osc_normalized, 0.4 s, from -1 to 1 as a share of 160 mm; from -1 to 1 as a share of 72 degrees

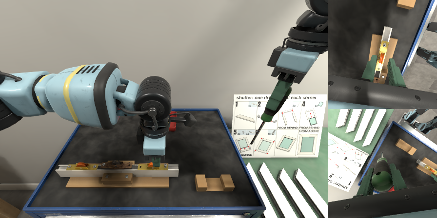R 408 -266 281, -1 -1 -100, -69 73 0, 33. L 370 20 108, 3 1 -100, -100 2 -3, 26. Base. Head 0 38. Camera 120 -1 481, 79 0 -61, 0 -100 0

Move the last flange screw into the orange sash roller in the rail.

[0.000, 0.000, 0.000, 0.000, 0.000, 0.000, 0.97, 0.007, 0.520, 0.008, 0.005, 0.005, 0.000, 0.54, 0.000, 0.000, 0.000, 0.000, 0.000]
